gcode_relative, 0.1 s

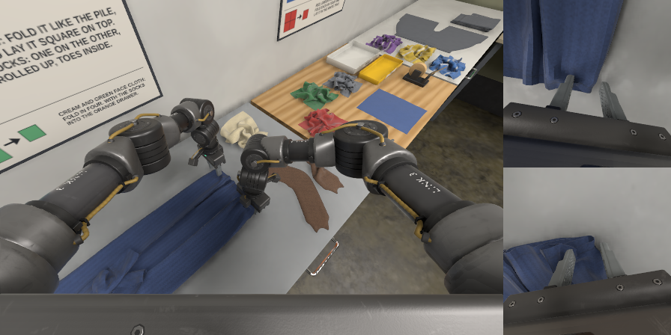R 455 -1 847, 3 3 -100, -72 -70 -4, 42. L 620 148 847, -3 -2 -100, 74 67 -3, 42. Base. Head 0 54. Camera 123 0 1552, 58 0 -81, 0 -100 0

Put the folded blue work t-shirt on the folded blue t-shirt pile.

T1 G91 G1 X-0.3 Y1.4 Z-1.0 A0.2 B-0.4 C0.0 S41.5
